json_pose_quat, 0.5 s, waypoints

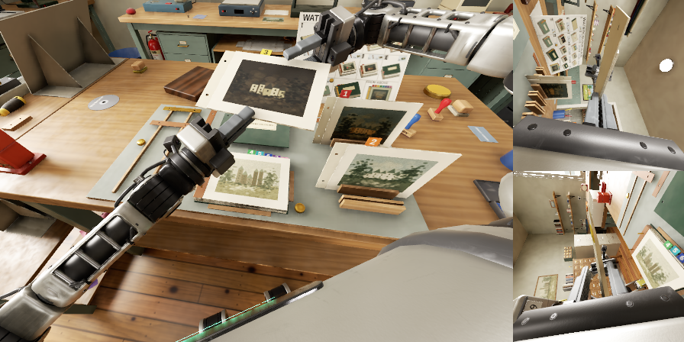R 474 -233 272, -7 97 -21, 22 -19 -96, 30. L 392 -110 227, 41 -88 26, -22 18 96, 3. Base. Head -20 52. Camera 111 -26 434, 58 -21 -79, -34 -94 0
{"right": {"position": [0.474, -0.233, 0.272], "rotation": [0.626, -0.770, -0.112, -0.042], "gripper": 0.030}, "left": {"position": [0.392, -0.110, 0.227], "rotation": [0.762, 0.602, 0.093, 0.220], "gripper": 0.003}, "base": [0.000, 0.000, 0.000], "head": [-0.350, 0.907]}

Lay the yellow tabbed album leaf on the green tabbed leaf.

{"right": {"position": [0.476, -0.284, 0.283], "rotation": [0.620, -0.773, -0.125, -0.051]}, "left": {"position": [0.391, -0.110, 0.227], "rotation": [0.763, 0.601, 0.092, 0.220], "gripper": 0.000}}
